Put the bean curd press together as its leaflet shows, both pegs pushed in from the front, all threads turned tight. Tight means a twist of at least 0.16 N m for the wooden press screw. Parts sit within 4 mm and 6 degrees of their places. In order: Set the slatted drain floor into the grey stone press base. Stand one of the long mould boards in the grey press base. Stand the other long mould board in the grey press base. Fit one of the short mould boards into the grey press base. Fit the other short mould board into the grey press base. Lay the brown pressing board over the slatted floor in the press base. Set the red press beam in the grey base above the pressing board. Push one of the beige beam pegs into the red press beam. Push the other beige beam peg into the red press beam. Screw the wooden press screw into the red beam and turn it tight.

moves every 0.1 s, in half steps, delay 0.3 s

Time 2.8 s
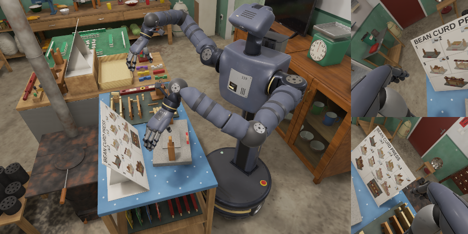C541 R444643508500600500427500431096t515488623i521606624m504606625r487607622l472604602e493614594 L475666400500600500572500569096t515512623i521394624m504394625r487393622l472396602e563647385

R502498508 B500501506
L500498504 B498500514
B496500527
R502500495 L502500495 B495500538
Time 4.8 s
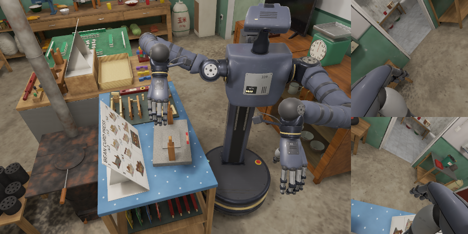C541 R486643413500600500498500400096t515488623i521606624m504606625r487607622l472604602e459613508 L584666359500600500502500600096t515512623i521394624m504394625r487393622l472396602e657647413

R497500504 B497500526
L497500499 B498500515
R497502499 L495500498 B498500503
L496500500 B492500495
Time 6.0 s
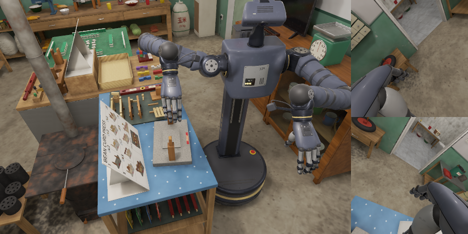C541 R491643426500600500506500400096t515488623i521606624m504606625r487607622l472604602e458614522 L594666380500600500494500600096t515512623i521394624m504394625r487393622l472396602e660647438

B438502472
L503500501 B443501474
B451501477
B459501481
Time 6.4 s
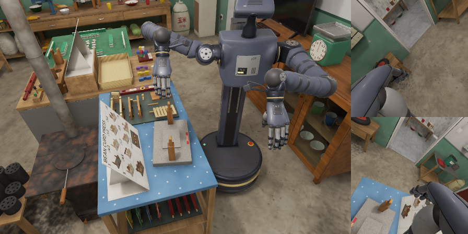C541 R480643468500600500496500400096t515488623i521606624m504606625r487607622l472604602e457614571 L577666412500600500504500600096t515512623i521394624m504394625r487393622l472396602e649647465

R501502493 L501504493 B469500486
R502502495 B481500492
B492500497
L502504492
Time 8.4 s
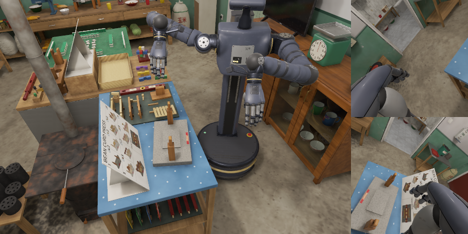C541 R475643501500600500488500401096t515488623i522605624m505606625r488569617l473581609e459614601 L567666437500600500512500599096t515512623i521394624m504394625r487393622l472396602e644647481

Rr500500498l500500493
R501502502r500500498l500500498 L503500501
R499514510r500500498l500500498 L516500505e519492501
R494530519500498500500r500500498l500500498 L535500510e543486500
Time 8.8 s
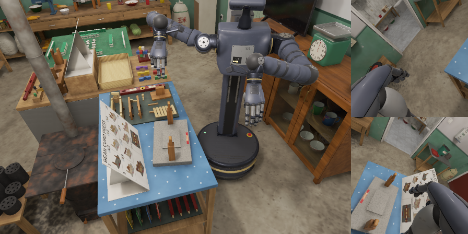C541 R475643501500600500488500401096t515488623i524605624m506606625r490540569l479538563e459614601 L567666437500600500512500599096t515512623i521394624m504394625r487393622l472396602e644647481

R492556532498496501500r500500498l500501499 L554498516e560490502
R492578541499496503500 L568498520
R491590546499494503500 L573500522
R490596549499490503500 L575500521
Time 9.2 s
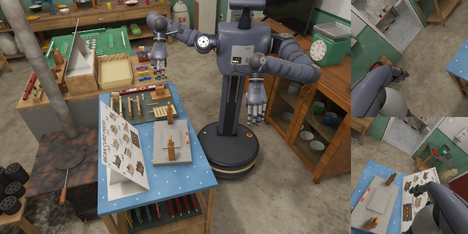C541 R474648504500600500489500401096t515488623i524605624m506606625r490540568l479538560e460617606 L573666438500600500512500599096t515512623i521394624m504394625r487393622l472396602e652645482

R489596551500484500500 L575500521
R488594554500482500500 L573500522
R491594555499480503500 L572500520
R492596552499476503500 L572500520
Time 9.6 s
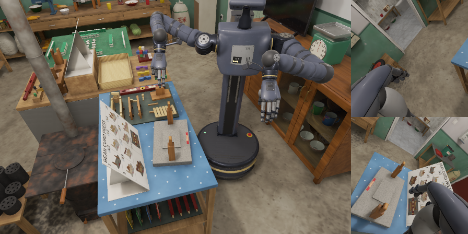C541 R472668514499600499496499400096t515488623i524605624m506606625r490540566l479539560e466619620 L589666443500600500512500599096t515512623i521394624m504394625r487393622l472396602e668648485

R491598546500476500500 L575500521e568502534
R491602539500480500500e499524512 L572500520e567498536
R491606530499482503500 L572500520
R492606518499486503500 L570500519
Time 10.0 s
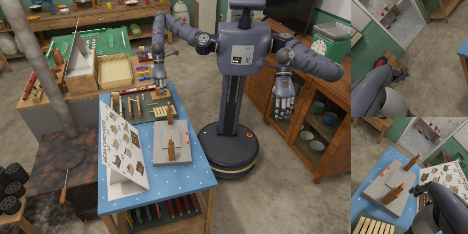C541 R470689525498600497513498401096t515488623i524605624m506606625r490540566l479539560e470622627 L605666448500600500512500599096t515512623i521394624m504394625r487393622l472396602e683650491

R494600510498490501500 L553498514
R494592506500492500500 L537502510
R495570503501496502500 L518502504
R499546503 L505500502
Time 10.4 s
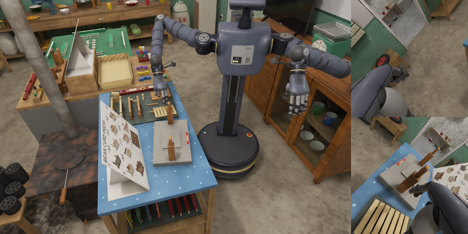C541 R469709530498600496524497403096t515488623i524605624m506606625r490540566l479539560e468627626 L619666452500600500512500599096t515512623i521394624m504394625r487393622l472396602e693650498

R501522502
hold
hold
hold
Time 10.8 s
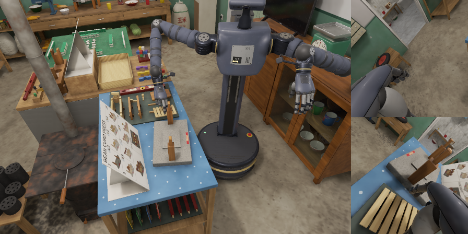C541 R468726531498600496527497404096t515488623i524605624m506606625r490540566l479539560e462632619 L624666453500600500512500599096t515512623i521394624m504394625r487393622l472396602e698650501

R500508500503500501500
R500518500505500504500
R501524497505500504500
R503526496504500503500
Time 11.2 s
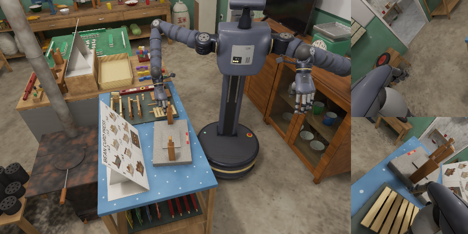C541 R468726531497600496527497404096t515488623i524605624m506606625r490540566l479539560e462632619 L624666453500600500512500599096t515512623i521394624m504394625r487393622l472396602e697650501

R502524499
R499520503
R498512501
hold
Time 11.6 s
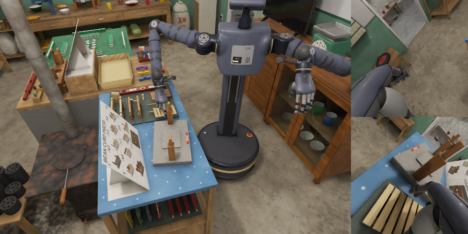C541 R468731531495600499527501404096t515488623i524605624m506606625r490540566l479539560e459631614 L624666453500600500512500599096t515512623i521394624m504394625r487393622l472396602e697650501

hold
hold
Rt500505501i500492501m500495500
hold
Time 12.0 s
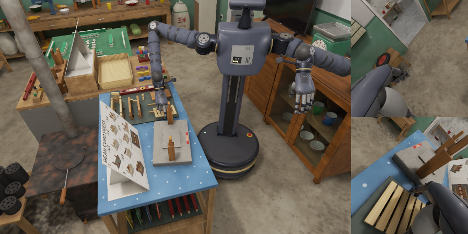C541 R468734531495600499527501404096t515488623i524605624m506606625r490540566l479539560e458632612 L624666453500600500512500599096t515512623i521394624m504394625r487393622l472396602e697650501

Rt500505501i500493501m500495500
Rt500505501i500499500m500498500
Rt500510502i499498501m500496500r500500497l500500498
hold
Rt500509502i500494502m500495501r500500497l501500497
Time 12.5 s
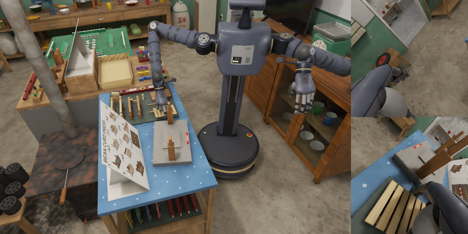C541 R468734531495600499527501404096t515491623i524600625m506604625r490540566l479539560e458632612 L624666453500600500512500599096t515512623i521394624m504394625r487393622l472396602e697650501

Rm500494501r500500497
Rr500500497l501501498
Ri500494501r500500497l500500498
hold
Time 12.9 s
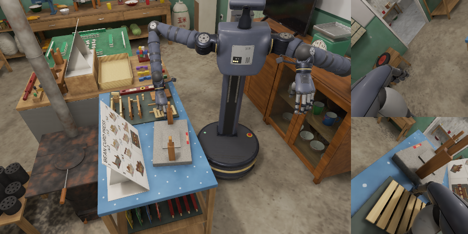C541 R468734531495600499527501404095t515493624i524601625m506604625r490540563l479539557e458632612 L624666453500600500512500599096t515512623i521394624m504394625r487393622l472396602e697650501

Rr500501498l500500498
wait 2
Ri500494501r500501499l500501499
R501498502
R501488502
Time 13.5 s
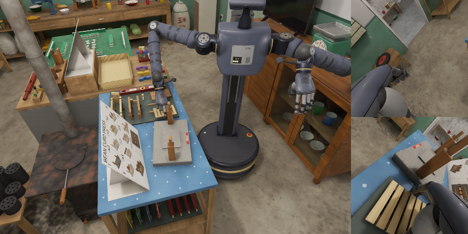C541 R468734531495600499527501404095t515493624i524601625m506604625r490541559l479540554e458632612 L624666453500600500512500599096t515512623i521394624m504394625r487393622l472396602e697650501

R500472500
R493456495500496500500m500499500
R483442486500490500500
R471440475500480500500
R458450464502470499500
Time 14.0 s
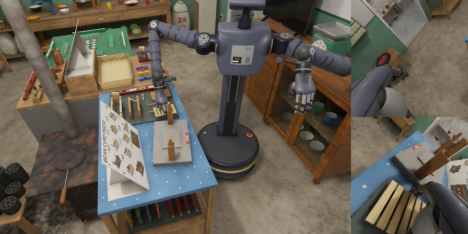C541 R468731531495600500527501404093t515493624i524600625m506601626r490541559l478541553e459630614 L624666453500600500512500599096t515512623i521394624m504394625r487393622l472396602e697650501

R452462453501464497500
R452472449501462497500
R457478441501462497500
R466484432500464500500
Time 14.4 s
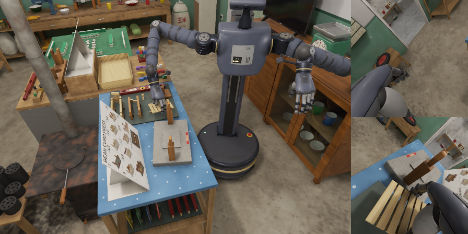C541 R460718525495600499544501410093t515493624i524601625m506601626r490541559l478541553e459636615 L624666453500600500512500599096t515512623i521394624m504394625r487393622l472396602e697650501

R473494421500464500500
R482504412502464499500
R491510403502464499500
R500514400500464500500
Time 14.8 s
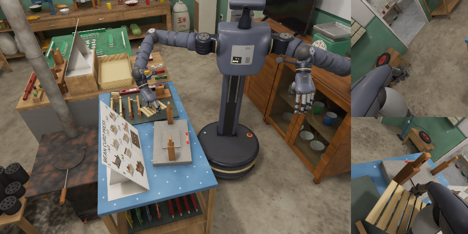C541 R452714513497600498565500424093t515493624i524601625m506601626r490541559l478541553e454641603 L624666453500600500512500599096t515512623i521394624m504394625r487393622l472396602e697650501

R515514406500464500500
R530510418500464500500
R543506432501462502500e518512404
R553504442501462502500e521506413
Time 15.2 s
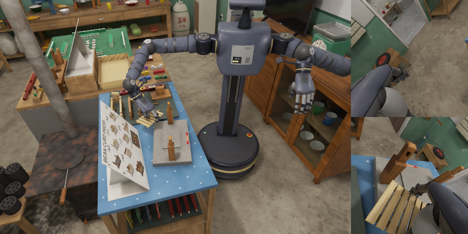C541 R450716490499600498586500448093t515493624i524601625m506601626r490541559l478541553e450649569 L624666453500600500512500599096t515512623i521394624m504394625r487393622l472396602e697650501

R565500451502464499500t502507501
R577498461502464499500
R580498468501466502500
R578502472501468502500
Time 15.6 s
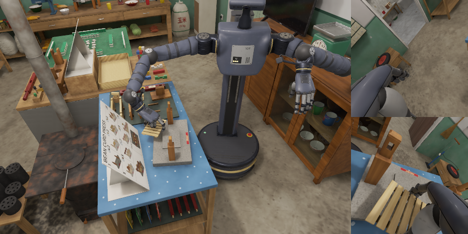C541 R461718475500600499597500475093t515493624i524601625m506601626r490541559l478541553e455652550 L624666453500600500512500599096t515512623i521394624m504394625r487393622l472396602e697650501

R561510478500474500500
R535524488500484500500
R513524495t499507502i499493502e509504484
R504512498499498498500
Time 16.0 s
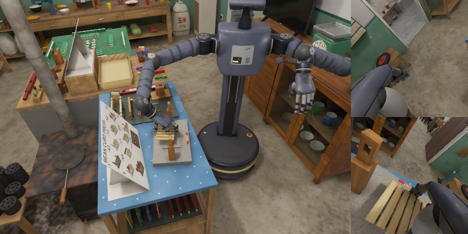C541 R478718468500600500600500501093t516493624i524601625m506601626r490541559l478541553e460654539 L624666453500600500512500599096t515512623i521394624m504394625r487393622l472396602e697650501

R500500500499500498500
hold
Rt501508502i500494501
R500504500
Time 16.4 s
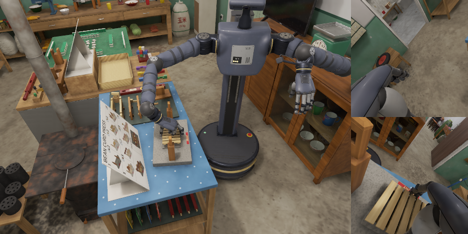C541 R481722466500600500600500506093t515492624i524600625m506601626r490541559l478541553e461654537 L624666453500600500512500599096t515512623i521394624m504394625r487393622l472396602e697650501

R498514501503500501500
R498520501504500500500
R500520500
R500518500
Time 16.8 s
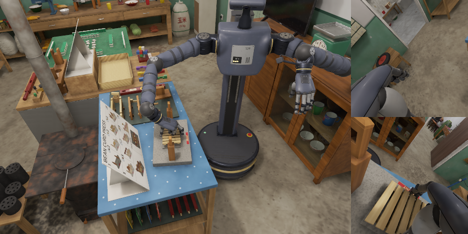C541 R481722467500600500600500505093t515492624i524600625m506601626r490541559l478541553e461655537 L624666453500600500512500599096t515512623i521394624m504394625r487393622l472396602e697650501

R500518500
R500512500
hold
hold
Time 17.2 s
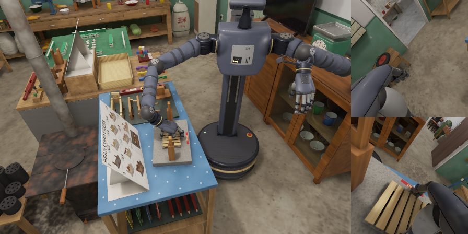C541 R480727467500600502600500506093t515492624i524600625m506601626r490541559l478541553e462657535 L624666453500600500512500599096t515512623i521394624m504394625r487393622l472396602e697650501

R498504501t500504501i500497501
Rt500501500i500501500m500501500
Rt500499500i500501500m500502500
R500502500t500497499i500502500m500503500
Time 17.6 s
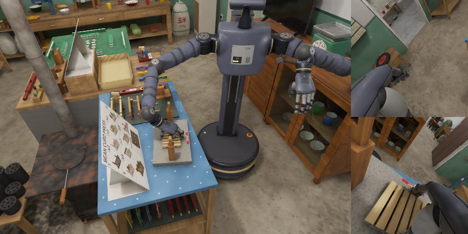C541 R480728467500600502600500506094t515492624i524600625m506601626r490541559l478541553e463658535 L624666453500600500512500599096t515512623i521394624m504394625r487393622l472396602e697650501

R500500500t500496499i500503500m500504500
R500494500m500503500
R500484500i500501500
R500476500
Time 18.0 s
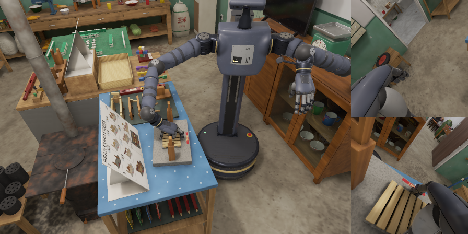C541 R480728467500600502600500505096t515489623i524605625m506604626r490541559l478541553e463658535 L624666453500600500512500599096t515512623i521394624m504394625r487393622l472396602e697650501

R500472500i500502499r500500502l500500502
R500474500r500499505l500500503
R501486502
Rt500501500m500501500r500499505
